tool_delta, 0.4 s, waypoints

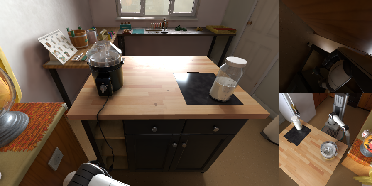R -268 1063 404, 76 49 44, -64 42 64, 53, tips 21 30 177, 33 103 178, 9 104 178, -14 57 93, -30 55 84. Base. Head 0 38. Camera 1398, 0 61 79, 100 0 0

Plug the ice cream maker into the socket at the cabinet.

R519513527499495499499t500500500i500500500m500500500r500500500l500500500
